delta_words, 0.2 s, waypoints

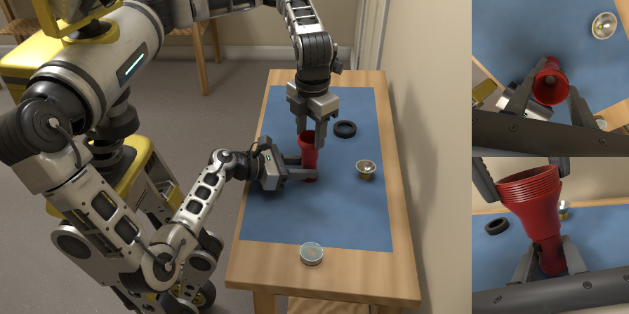R 114 695 750, 95 26 17, 17 0 -98, 34. L 113 603 750, 0 100 0, 53 0 -85, 50. Base. Camera 725, -5 65 75, 100 8 0

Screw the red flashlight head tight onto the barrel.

R right 0 tipaway 0 close 34 L right 0 cw 30 close 10 B500500500
